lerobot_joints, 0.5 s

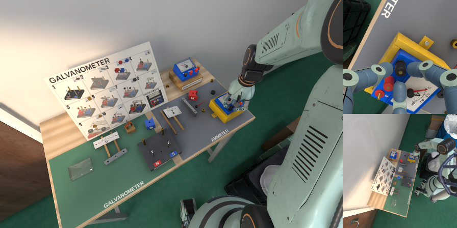R joints 12 21 113 2 39 -43, 424 -88 103, 0 0 -100, 87 50 0, 22, tips 0 -19 147, 16 10 146, -17 9 147. Torso joints 291. Base. Camera 40 205 678, 53 -3 -85, -7 -100 0
{"j1.pos": 11.5, "j2.pos": 21.2, "j3.pos": 113.4, "j4.pos": 2.2, "j5.pos": 39.0, "j6.pos": -43.2, "grip.pos": 15, "thumb_x.pos": 0.0, "thumb_y.pos": -18.6, "thumb_z.pos": 146.9, "index_x.pos": 16.4, "index_y.pos": 9.5, "index_z.pos": 146.4, "middle_x.pos": -16.5, "middle_y.pos": 9.2, "middle_z.pos": 146.5, "t1.pos": 290.5, "forward.pos": 0.0, "left.pos": 0.0, "turn_left.pos": 0.0}

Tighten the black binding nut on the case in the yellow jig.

{"j1.pos": 11.4, "j2.pos": 21.4, "j3.pos": 113.5, "j4.pos": 1.9, "j5.pos": 38.7, "j6.pos": -106.4, "grip.pos": 15, "thumb_x.pos": 0.0, "thumb_y.pos": -18.5, "thumb_z.pos": 147.0, "index_x.pos": 16.4, "index_y.pos": 9.1, "index_z.pos": 146.4, "middle_x.pos": -16.2, "middle_y.pos": 8.6, "middle_z.pos": 146.5, "t1.pos": 290.5, "forward.pos": 0.1, "left.pos": -0.1, "turn_left.pos": 0.0}
